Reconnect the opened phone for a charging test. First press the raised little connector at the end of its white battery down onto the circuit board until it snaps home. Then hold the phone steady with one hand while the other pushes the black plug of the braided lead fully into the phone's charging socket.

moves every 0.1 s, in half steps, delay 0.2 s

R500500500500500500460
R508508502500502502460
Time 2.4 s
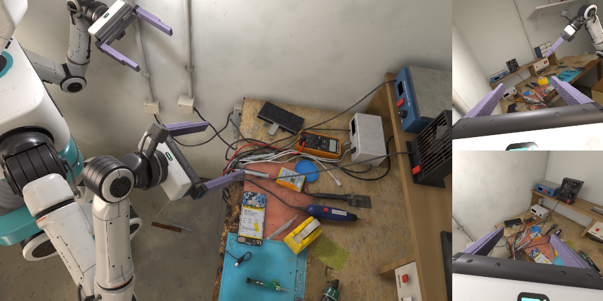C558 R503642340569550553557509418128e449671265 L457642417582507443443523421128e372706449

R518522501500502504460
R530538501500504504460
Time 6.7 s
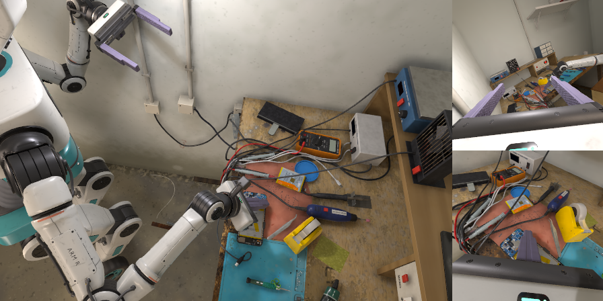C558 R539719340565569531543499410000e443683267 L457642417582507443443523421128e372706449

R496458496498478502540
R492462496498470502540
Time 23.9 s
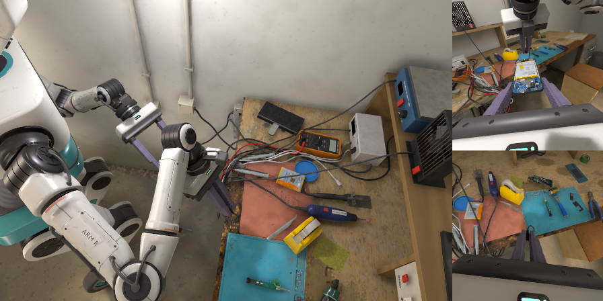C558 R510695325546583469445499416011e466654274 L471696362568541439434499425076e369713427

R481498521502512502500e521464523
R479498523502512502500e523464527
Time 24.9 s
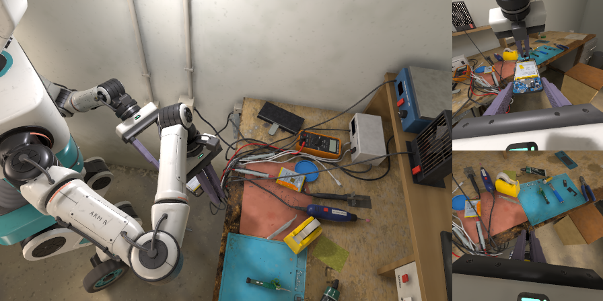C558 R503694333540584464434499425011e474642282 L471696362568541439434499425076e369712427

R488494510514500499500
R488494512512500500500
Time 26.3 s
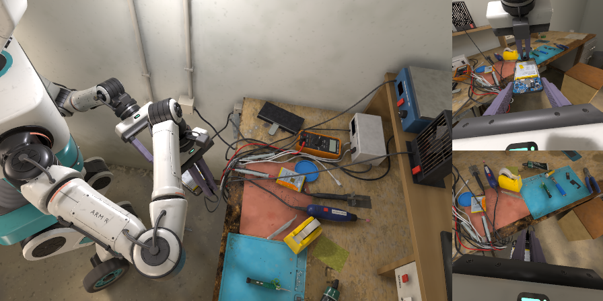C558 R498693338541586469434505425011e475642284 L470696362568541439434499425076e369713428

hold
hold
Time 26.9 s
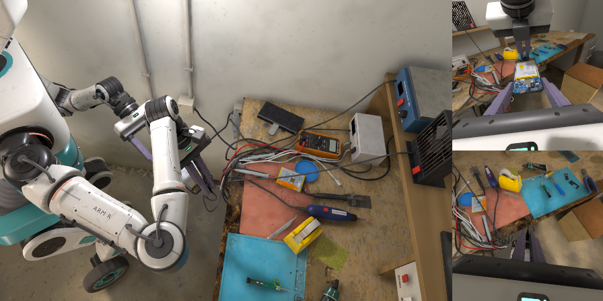C558 R497693339542585468434505425010e476641286 L469696363568542439434499425076e368713428

R508500492
R508500494
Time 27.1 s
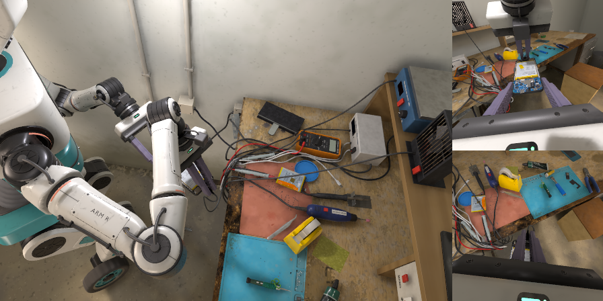C558 R497694338541586469434505425010e475641285 L470696362568541439434499425076e369713428

R506500496
R504500496
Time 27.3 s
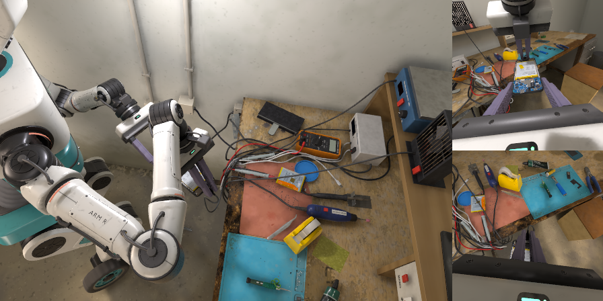C558 R498694338540587471434505425010e474641283 L471696362568541439434499425076e369713427

hold
hold
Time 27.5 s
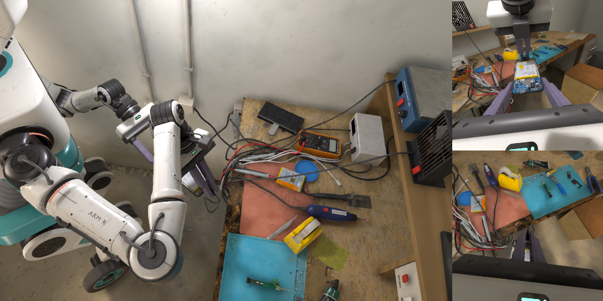C558 R498694338540587471434505425010e474641282 L471696362568541440434499425076e369713427

hold
R502500498498502498512
hold
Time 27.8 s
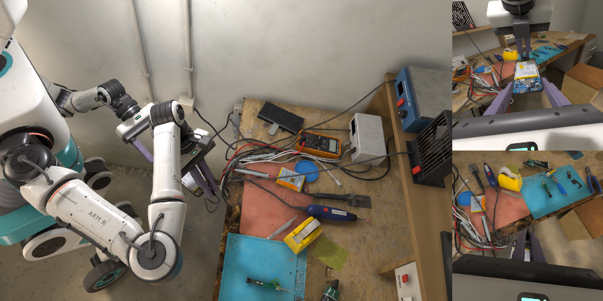C558 R498694337540587471434505425010e473641282 L471696361568541440434499425076e369713427

hold
hold
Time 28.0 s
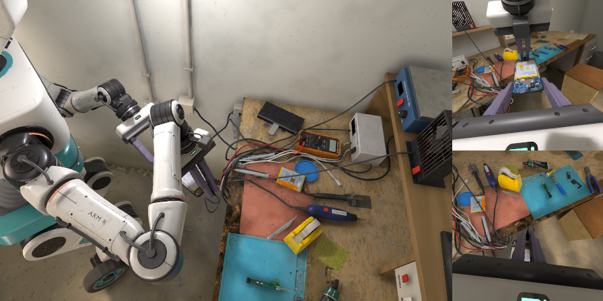C558 R498694337540587470434505425010e474641282 L471696361568541440434499425076e369713427

R502500498500500500500
hold
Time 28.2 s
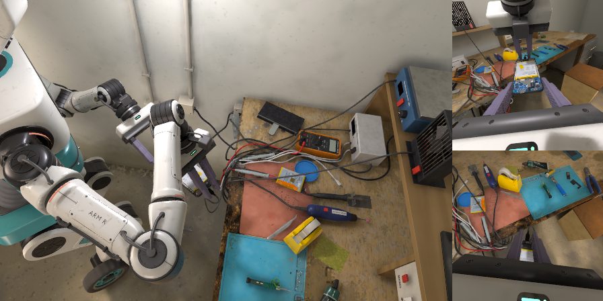C558 R499694337540587470434505425022e474641283 L471696362568541439434499425076e369713427

R498494500504500504540
R494480504511500514540
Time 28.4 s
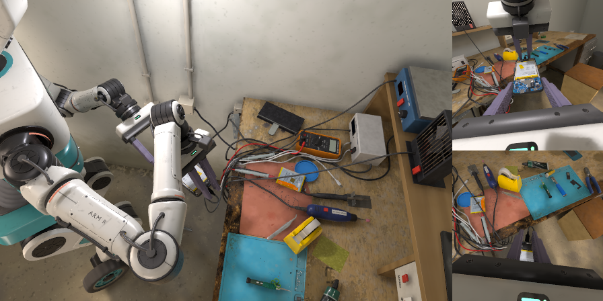C558 R499694337540587470434505425022e474641282 L471696362568541439434499425076e369713427

R492472508515500521540
R488474512519500527537
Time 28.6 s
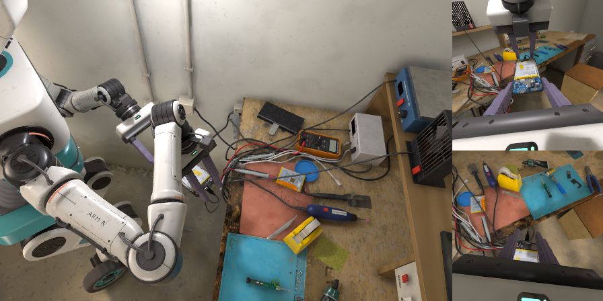C558 R498693337538588472434505425054e473641282 L471696362568541439434499425076e369713427

R485478515521500529500
R483484515523498529500
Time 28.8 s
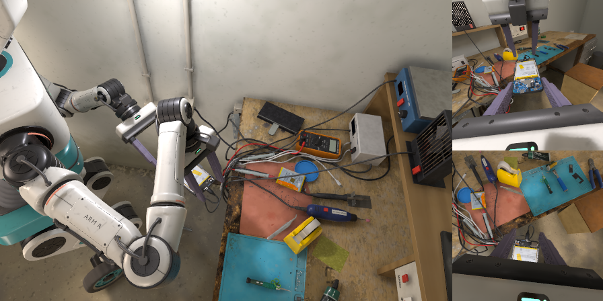C558 R498689338529593478433503425062e472640280 L471696362568541439434499425076e369713427

R483490517523498529500
R481492517523500529500
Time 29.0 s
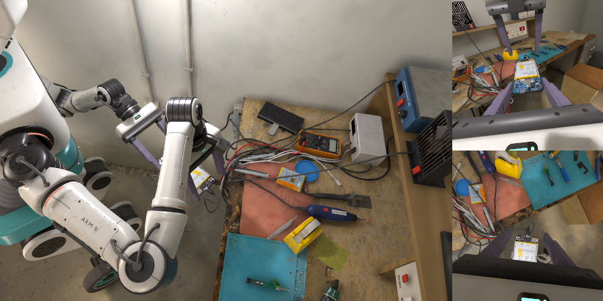C558 R496687340518597486433502426098e471639278 L471696362568541439434499425076e369713427

R481494517523500529500
R481498517523500529500
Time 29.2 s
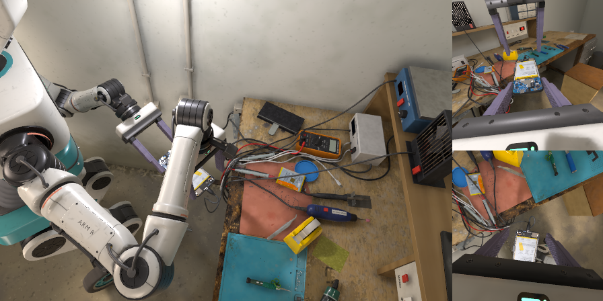C558 R494686342507600495434501425100e469639276 L471696362568541439434499425076e369713427

R479500517523500529500
R479502519523500529500
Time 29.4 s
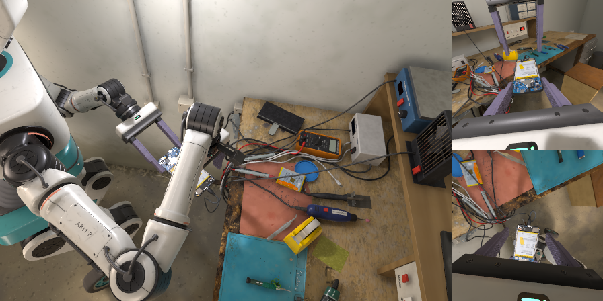C558 R492685344496600504434500425100e468640275 L471696362568541439434499425076e369713427

R479504521523500529500
R477506521525500527500
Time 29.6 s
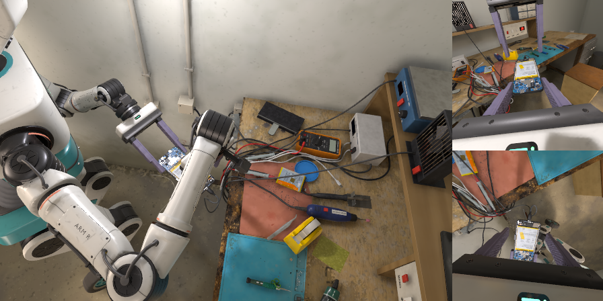C558 R489686346485598513434499425100e467640273 L471696362568541439434499425076e369713427

R475508521525500527500
R475512521525500527500
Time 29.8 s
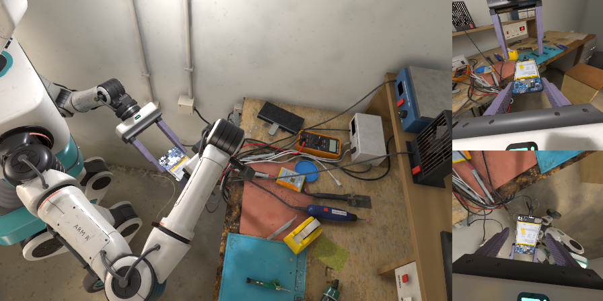C558 R487686348474594521434499425100e466641272 L471696362568541439434499425076e369713427

R475518521523500527494
R475520521523500523500
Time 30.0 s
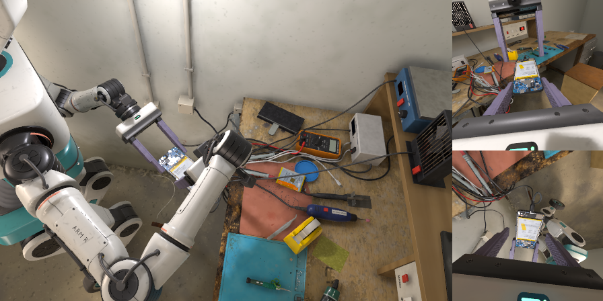C558 R484687350464589530434499425100e465642271 L471696362568541439434499425076e369713427

R477522521519500519500
R481522517515500515500
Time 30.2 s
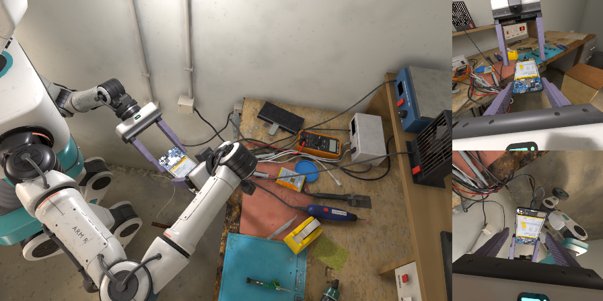C558 R481689353456581538434499425100e464642270 L471696362568541439434499425076e369713427

R488516510510500510500
R494508504504500504500
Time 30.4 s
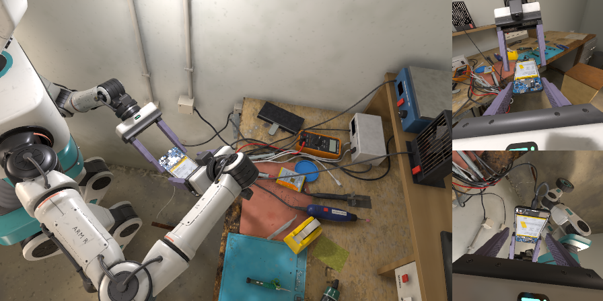C558 R479692355450576543434500425095e463643269 L471696362568541439434499425076e369713427

hold
hold
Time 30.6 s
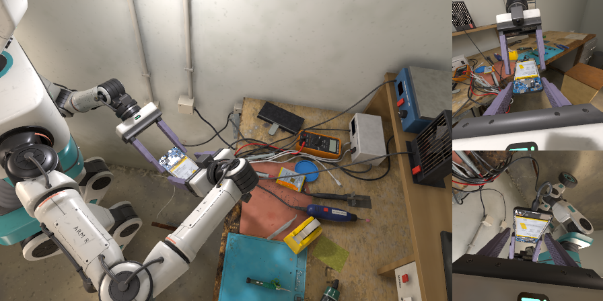C558 R478693356448573545434500425094e463644269 L471696362568541439434499425076e369713427

R500500500500500500460
R500500500500500500460
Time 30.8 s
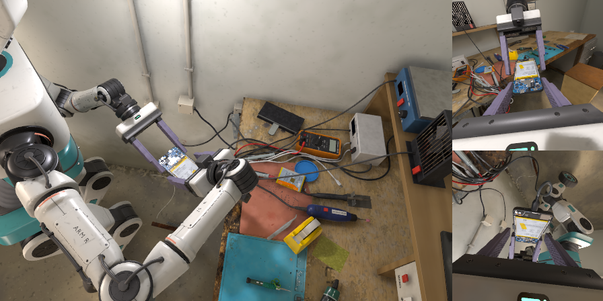C558 R478693356448572545434500425094e463644269 L471696362568541439434499425076e369713427

R502500500500500500460
R502500500500500500490
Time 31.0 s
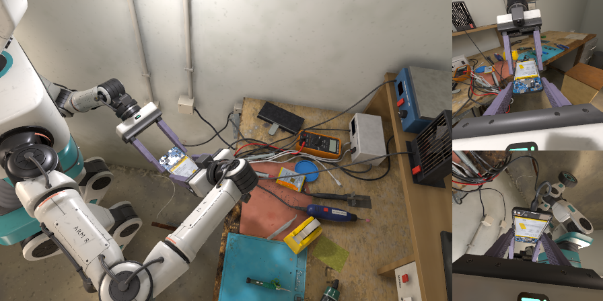C558 R477693356448572545434500425076e463644269 L471696362568541439434499425076e369713427

R502500500500500500490
R500500500500500500490
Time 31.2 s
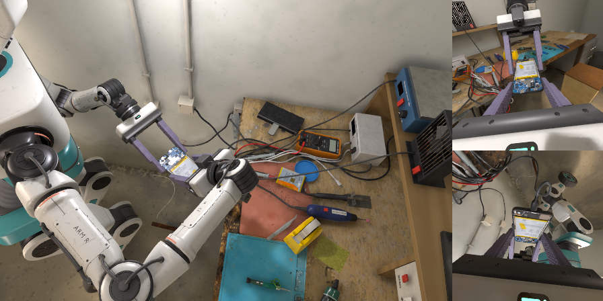C558 R478693356448572545434500425076e463644269 L471696362568541440434499425076e369713427

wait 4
L498498500500502498524
hold
hold
hold
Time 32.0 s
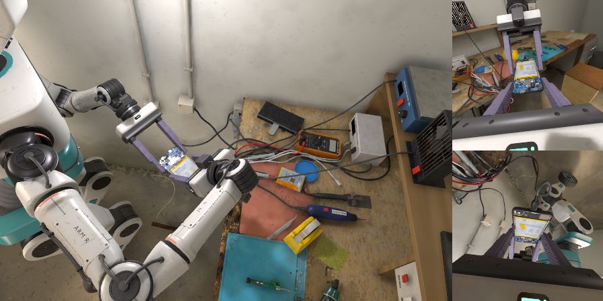C558 R477693356448572545434500425076e463644269 L471696362568541440434499425076e369713427

hold
R500498500
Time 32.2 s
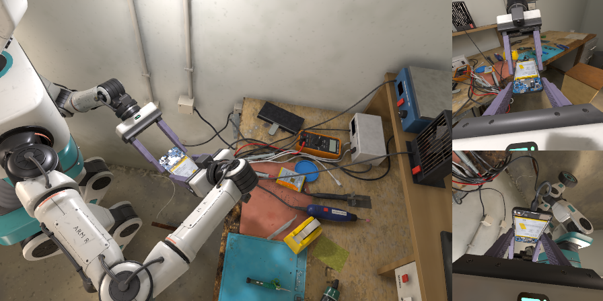C558 R478694356448572545434500425076e463644269 L471696362568541439434499425088e369713427

R508498494
R523496481500502500500
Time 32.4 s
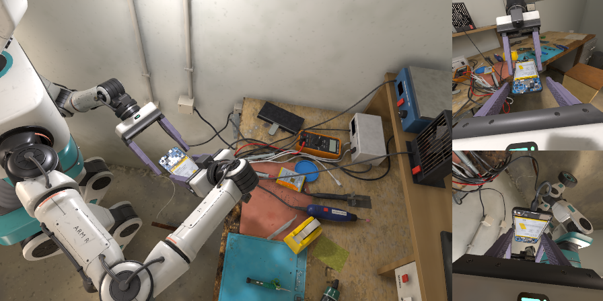C558 R478694356448572545434500425076e463644269 L470696362568541439434499425100e369713427

R543498468500506500500
R562500458500514498500
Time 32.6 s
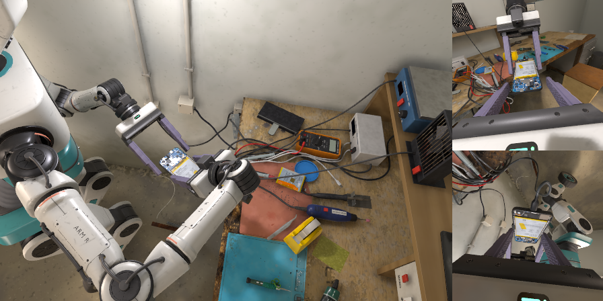C558 R479693355448572545434500425076e463644269 L470696362568541439433500425100e369713427

R572502453500522498500
R576504457500530500500
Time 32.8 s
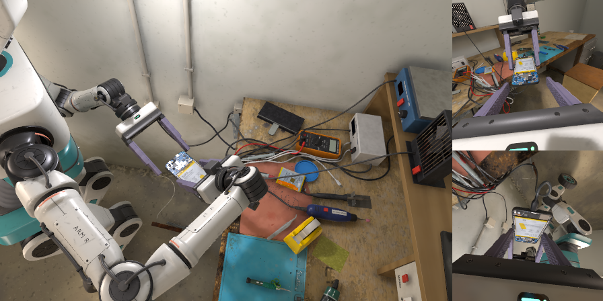C558 R485693351449572547432500427076e463644269 L470696362568541439433500425100e369713427

R575508465500536500500
R567510474498536498500
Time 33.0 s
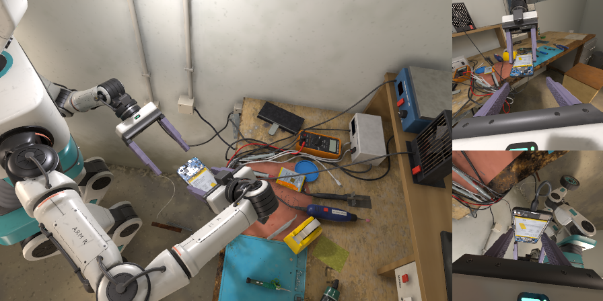C558 R493694346454572552425500434076e462643268 L470696362568541439433500425100e369713427

R559508478498536498500
R555508482500538500500
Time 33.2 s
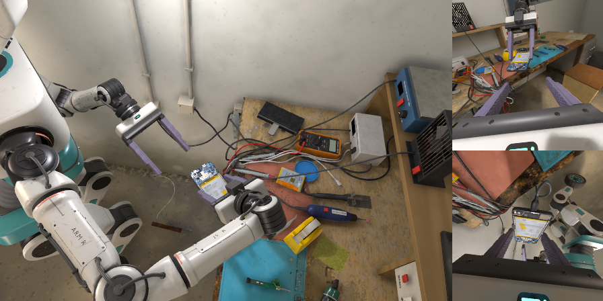C558 R501695342462572558417500445076e461643267 L470696362568541439433500425100e369713427

R552510486500538500500
R550514486500536500500
